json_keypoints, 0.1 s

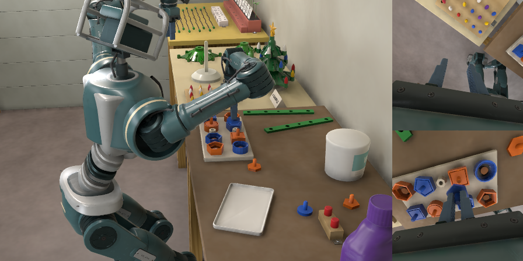R 402 -50 120, 1 0 -100, -40 -91 0, 12. L 379 443 282, -1 0 -100, 0 -100 0, 40. Base. Camera -409 -1443 862, 39 81 -45, 90 -44 -1
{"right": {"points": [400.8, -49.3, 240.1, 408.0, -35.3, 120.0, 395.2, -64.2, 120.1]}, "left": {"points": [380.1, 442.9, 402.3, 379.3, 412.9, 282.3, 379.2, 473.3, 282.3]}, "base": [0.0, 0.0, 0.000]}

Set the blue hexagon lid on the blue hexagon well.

{"right": {"points": [354.4, -34.8, 226.1, 361.6, -22.1, 106.1, 348.0, -47.8, 106.1]}, "left": {"points": [380.1, 442.5, 402.5, 379.4, 412.7, 282.4, 379.3, 473.0, 282.6]}}
